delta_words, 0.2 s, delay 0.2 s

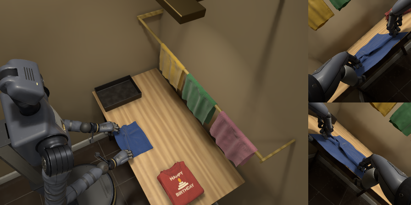R -123 1438 604, 31 91 29, 67 -42 61, 31, tips 15 24 124, 21 70 125, 4 70 125, -12 70 122, -28 73 109. L -216 1437 774, 41 91 11, -87 43 -23, 31, tips 15 -24 124, 21 -70 125, 4 -70 126, -12 -70 122, -28 -72 110. Base. Camera 2248, 3 81 59, 100 -4 0

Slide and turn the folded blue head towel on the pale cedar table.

R down 5 tipaway 0 open 1t500500500i500500500m500500500r500500500l500500500 L left 1 down 5 near 1 open 1t500500500i500500500m500500500l500500500 B500500500
